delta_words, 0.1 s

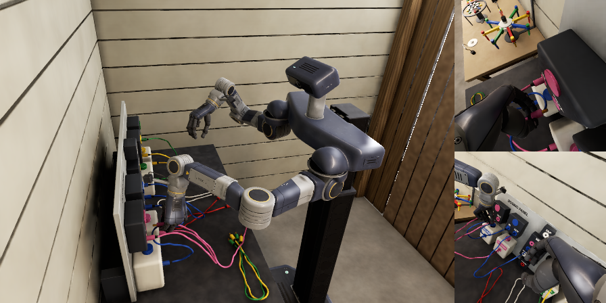R -106 628 1201, -9 96 -26, -84 -22 -50, 24, tips 15 27 124, 24 66 126, 6 66 125, -10 40 66, -21 39 60. L -205 792 838, -39 86 33, -25 -44 86, 8, tips 15 -33 124, 24 -58 125, 7 -55 126, -10 -43 56, -22 -42 51. Base. Camera 1014, 1 51 86, 100 -2 0

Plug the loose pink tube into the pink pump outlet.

R down 1 open 1t500500500i500500500m500500500r500500499l500500500 L right 1 up 7 near 5 tipaway 0 close 8t502478492i498510497m498511495r500500500l500500500 B500500500
